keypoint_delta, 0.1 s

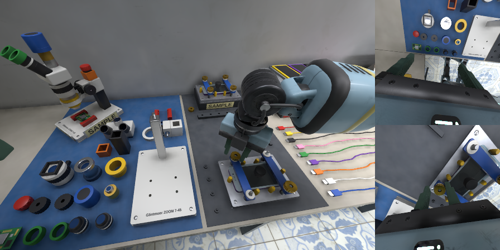R 141 355 234, 0 100 1, 84 0 -55, 37. L -305 149 103, -1 100 1, 100 1 3, 110. Base. Camera 414, 0 71 71, 100 0 0

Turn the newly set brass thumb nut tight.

R489499488503500497495500502 L499500500 B500500500
